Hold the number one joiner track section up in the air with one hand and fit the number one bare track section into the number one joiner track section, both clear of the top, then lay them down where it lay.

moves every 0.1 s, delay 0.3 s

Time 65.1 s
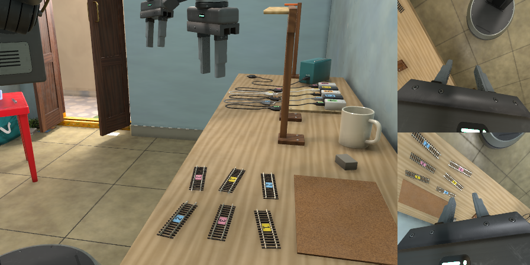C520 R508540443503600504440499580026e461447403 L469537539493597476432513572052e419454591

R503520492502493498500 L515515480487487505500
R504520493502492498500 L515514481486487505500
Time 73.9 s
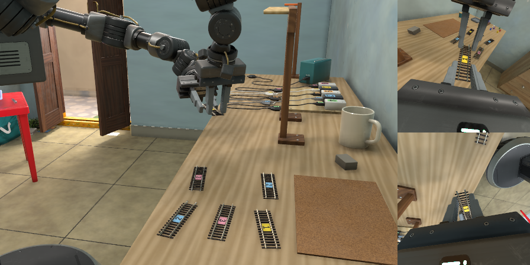C520 R511568477493597521405500468026e483461423 L507570491528538412405500470029e432529583

R507494476
R510498465500501500500
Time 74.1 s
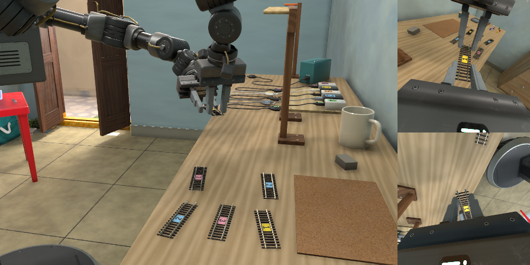C520 R512567476493597521405500468026e483460422 L507570491528538412405500470029e432529583

R511504457500503500500
R512509452500505500500
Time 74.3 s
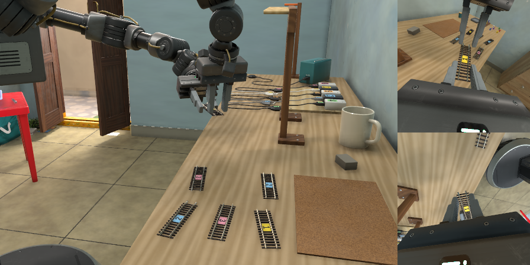C520 R513565471493597522405500468026e481460419 L507570491528538412405500470029e432529583

R511513450500506500500
R511513449500507500500e491512475
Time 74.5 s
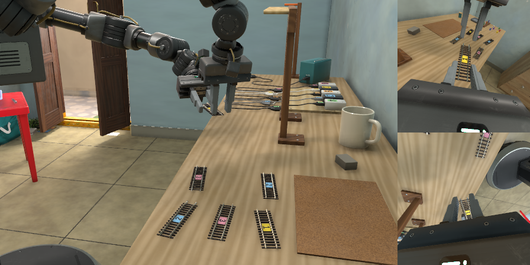C520 R515566465493597522405500469026e479461414 L507570491528538412405500470029e432529583

R510513450500508500500e491512478
R510513450500508500500
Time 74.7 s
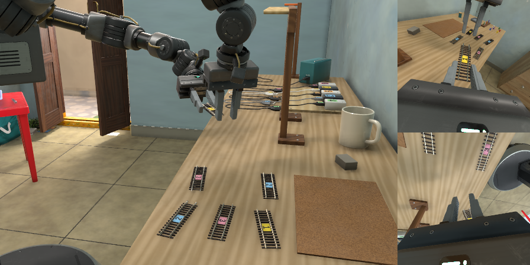C520 R517568455494597522404500473026e477464408 L507570491528538412405500470029e432529583

R510514450500507500500
R511513450500507500500
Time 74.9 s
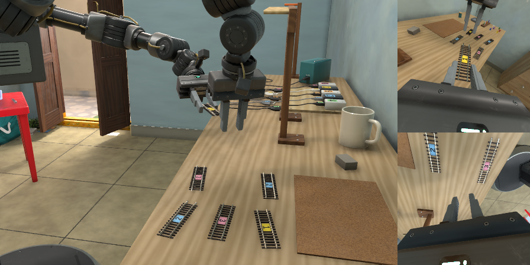C520 R520571444495597523402500478026e475466403 L507570491528538412405500470029e432529583

R511513451500507500500
R511513450500507500500
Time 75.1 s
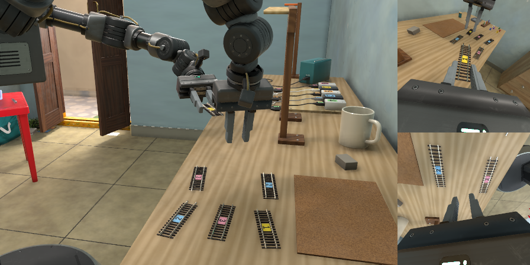C520 R522574433496597524401500483026e474470398 L507570491528538412405500470029e432529583

R510513452500507500500
R509513453500507500500
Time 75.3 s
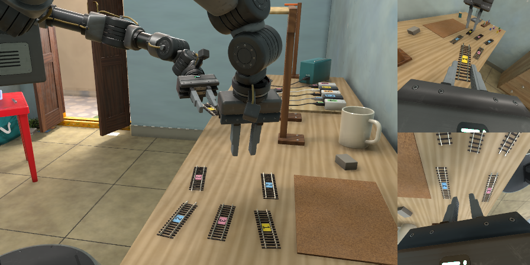C520 R524576423497597524401500488026e473473395 L507570491528538412405500470029e432529583

R508511461500506500500
R506508471500505499500
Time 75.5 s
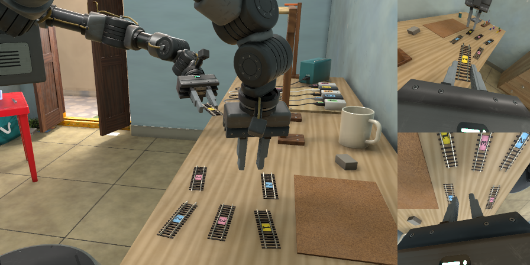C520 R527579412498597525400500493026e472477393 L507570491528538412405500470029e432529583

R504503484
R501501494
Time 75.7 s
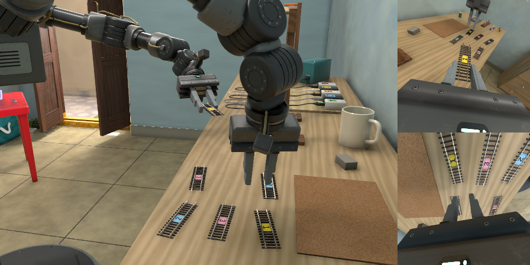C520 R529582403499597525400500498026e472480392 L507570491528538412405500470029e432529583

hold
hold
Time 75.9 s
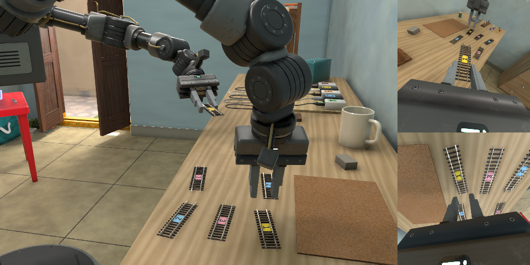C520 R530584397500597525400500501026e472482391 L507570491528538412405500470029e432529583

hold
hold
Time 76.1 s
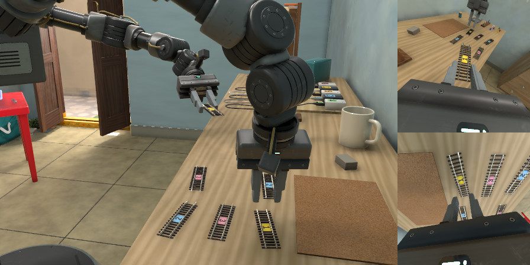C520 R530584397501597525400500501026e472482391 L507570491528538412405500470029e432529583

R500503500
R500507500
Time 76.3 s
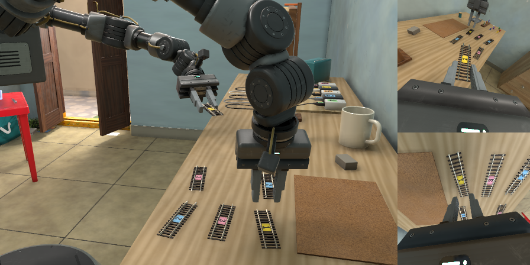C520 R530584397501597525400500501026e472482391 L507570491528538412405500470029e432529583

R500513500
R500516500
R499516499
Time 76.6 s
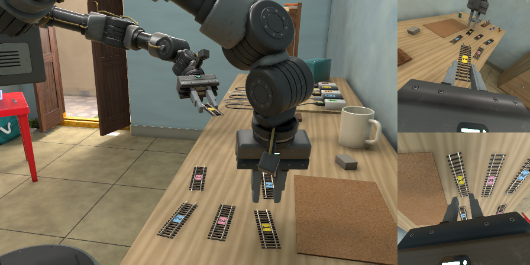C520 R530585397501597525400500501026e473483391 L507570491528538412405500470029e432529583

R500513500
R500510500
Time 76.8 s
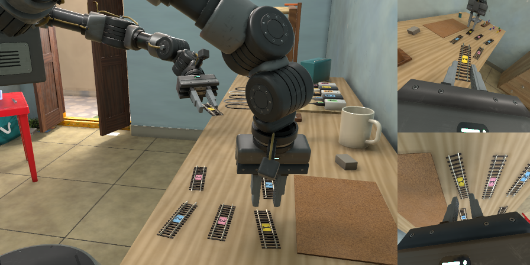C520 R530589397501597525400500501026e474485391 L507570491528538412405500470029e432529583

R500508501
R499506500
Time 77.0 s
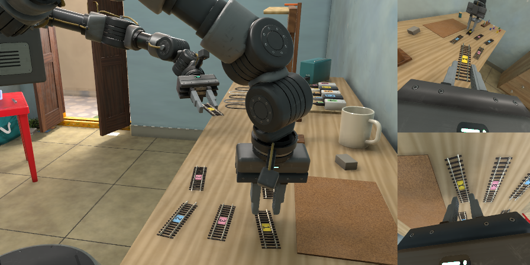C520 R530591396501597525400500501026e474487392 L507570491528538412405500470029e432529583

R499504500
hold
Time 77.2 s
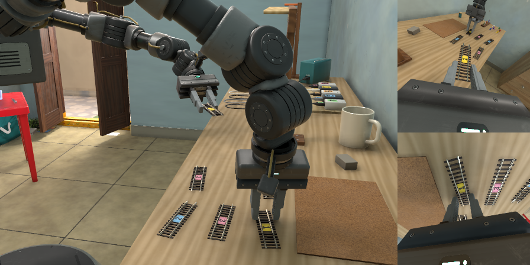C520 R530593397501597525400500501026e475488392 L507570491528538412405500470029e432529583

hold
R499504500500500501474
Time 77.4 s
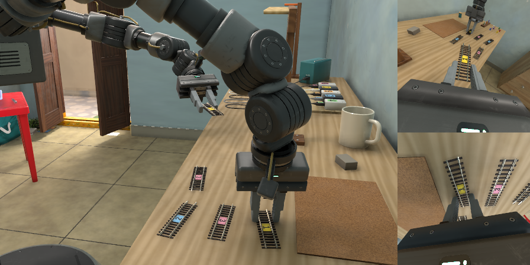C520 R530593397501597525400501501026e475489392 L507570491528538412405500470029e432529583

hold
hold
hold
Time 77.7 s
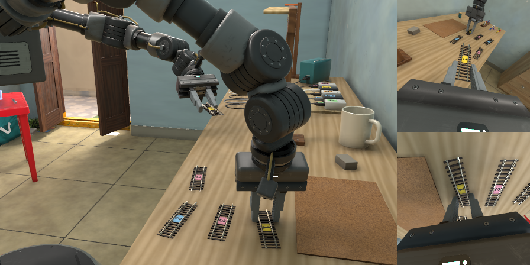C520 R530593397501597525400501501026e475489392 L507570491528538412405500470029e432529583

hold
hold
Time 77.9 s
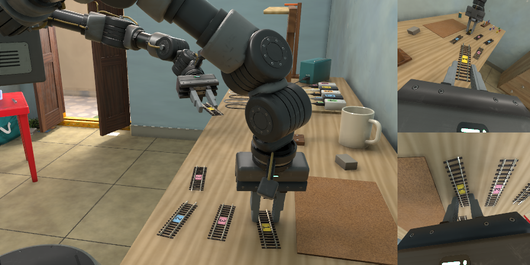C520 R530593397501597525400500501018e475489392 L507570491528538412405500470029e432529583

R500503500
R500500500
R500494502
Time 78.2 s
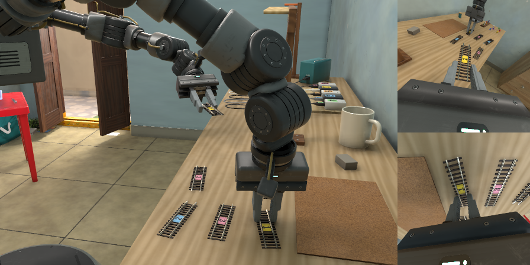C520 R530593397501597525400500501018e475488392 L507570491528538412405500470029e432529583

R499486507
R496479516500499500500
R494477527500497500500
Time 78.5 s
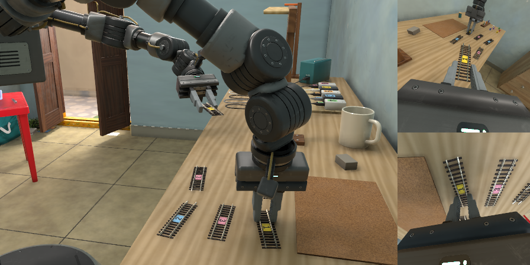C520 R530593397500597525400500501018e475488392 L507570491528538412405500470029e432529583

R492479537500496500500
R491482544500494500500
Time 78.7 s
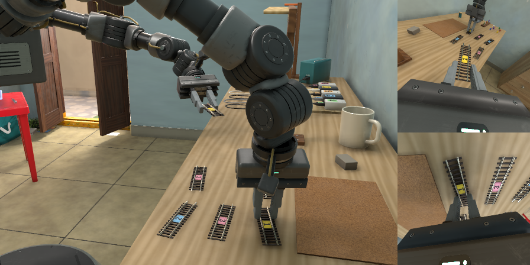C520 R530590399500597525400500501018e474484391 L507570491528538412405500470029e432529583

R491483548500492500500
R490483550500492500500
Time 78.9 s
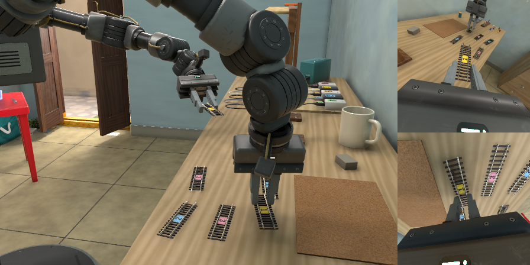C520 R529585405500597525400500499018e473480392 L507570491528538412405500470029e432529583

R489484551500492501500
R489484551500492501500
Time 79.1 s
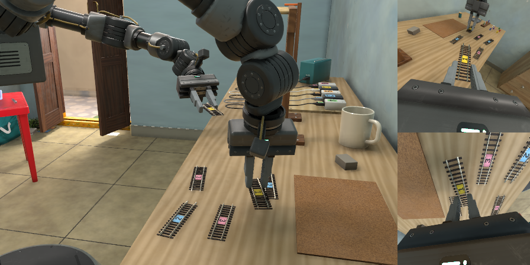C520 R527582415499597525400501494018e473476394 L507570491528538412405500470029e432529583

R490484550500491500500
R490484550500491500500
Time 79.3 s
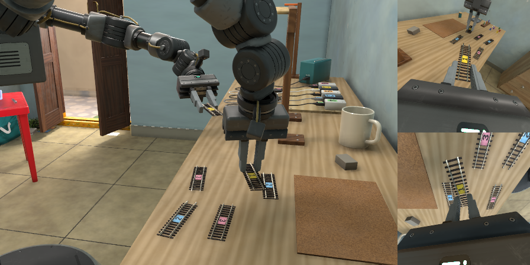C520 R524578425498597524401501488018e474473397 L507570491528538412405500470029e432529583

R490484548500492500500
R490486544500493500500
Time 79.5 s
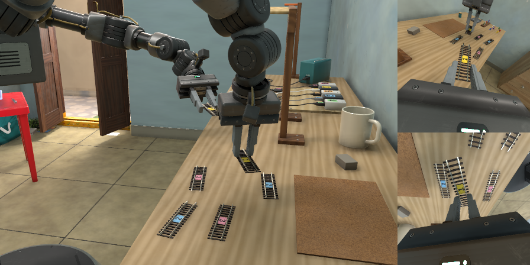C520 R522575436496597524402500482018e475469401 L507570491528538412405500470029e432529583

R492490537501495500500
R494494528501497500500
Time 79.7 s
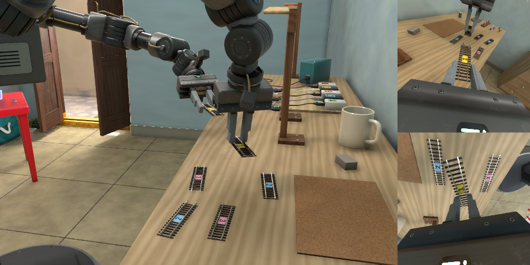C520 R520572446494597523403500476018e477466406 L507570491528538412405500470029e432529583

R495497519
R497499511
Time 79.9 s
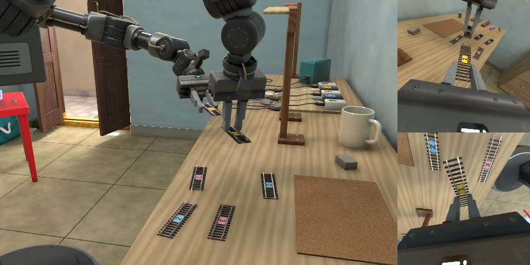C520 R518569455493597523404500471018e479464410 L507570491528538412405500470029e432529583

R498499506
hold
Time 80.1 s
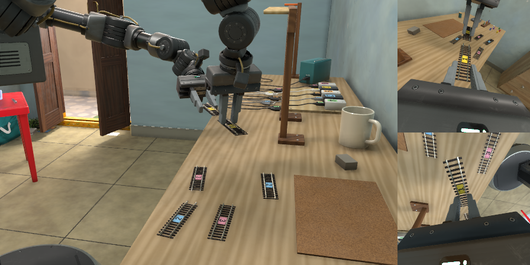C520 R517568460493597523405500470018e479463412 L507570491528538412405500470029e432529583

hold
hold
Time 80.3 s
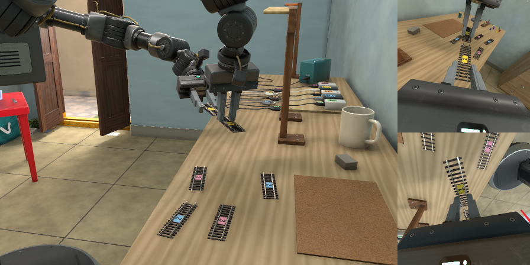C520 R516568462493597523405500470018e480463413 L507570491528538412405500470029e432529583

R500500500
R499500501
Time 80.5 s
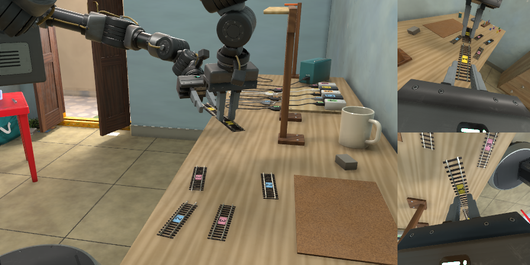C520 R516568462493597523405500470018e480463413 L507570491528538412405500470029e432529583

R499501503500499500500
R499501504
R499500503
R499500502
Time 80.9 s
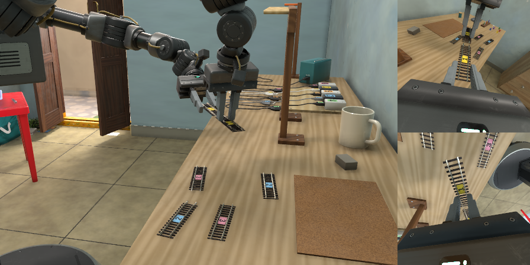C520 R516568463493597523405500469018e480463413 L507570491528538412405500470029e432529583

hold
hold
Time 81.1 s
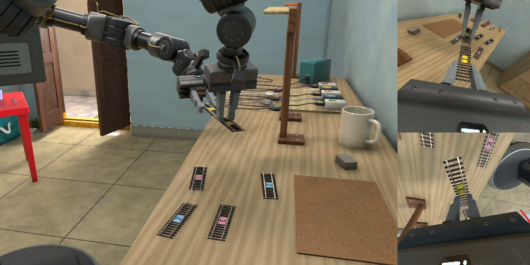C520 R516568464493597523405500469018e480463414 L507570491528538412405500470029e432529583

hold
hold
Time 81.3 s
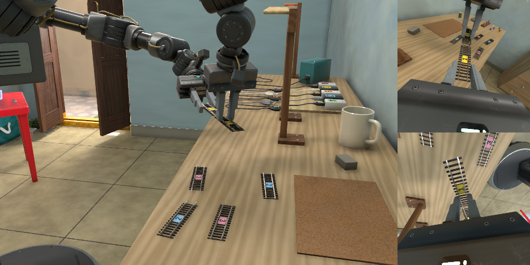C520 R516568464493597523405500469018e480463414 L507570491528538412405500470029e432529583

R499500501
R499500502
R499500503
R499499503
R498499504
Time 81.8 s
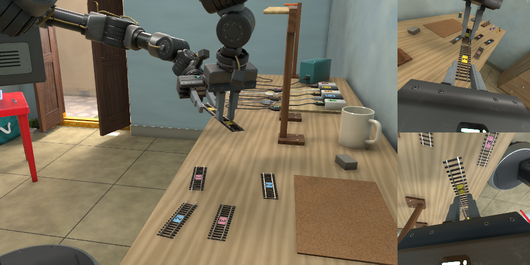C520 R516568464493597523405500469018e480463414 L507570491528538412405500470029e432529583

R498500505
R498500505
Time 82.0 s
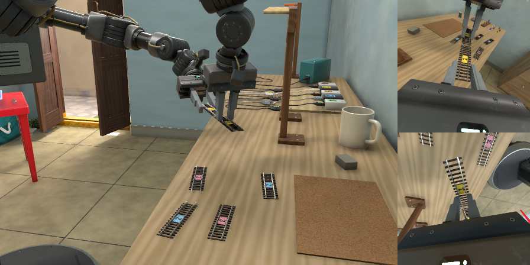C520 R516568464493597523405500469018e480463414 L507570491528538412405500470029e432529583

R498499505
R498499506
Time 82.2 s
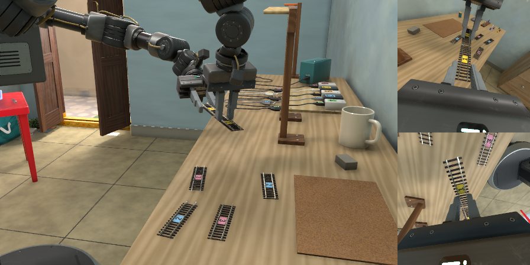C520 R515568465493597523405500469018e481463415 L507570491528538412405500470029e432529583

R498500506
R498500505501499501500
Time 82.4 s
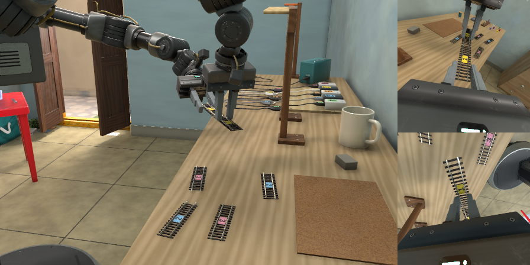C520 R515568465493597522405500469018e481463415 L507570492528538412405500470029e432529583

hold
hold
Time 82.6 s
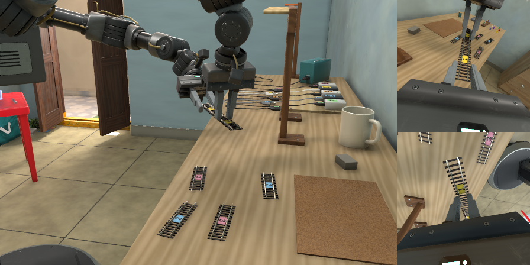C520 R515568466493597522405500469018e481463416 L507570492528538412405500470029e432529584

R499499501
R499499500
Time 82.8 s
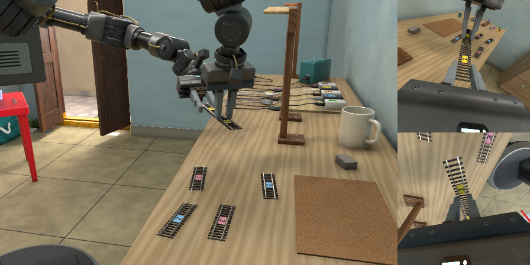C520 R515568466493597522405500469018e481463416 L507570492528538412405499470029e432529584

R500499498
R500500498
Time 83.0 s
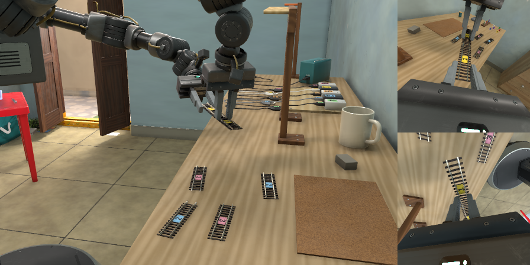C520 R515568466493597522405500469018e481463416 L507570492528538412405499470029e432529584

R500500498
hold
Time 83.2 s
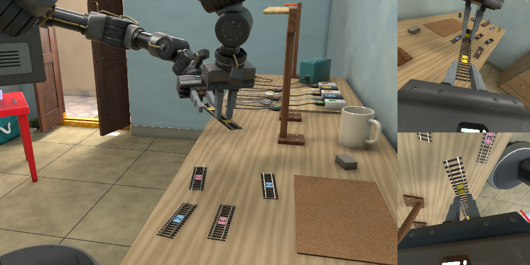C520 R515568466492597522405500469018e481463415 L507570491528538412405499470029e432529583

R500500500
hold
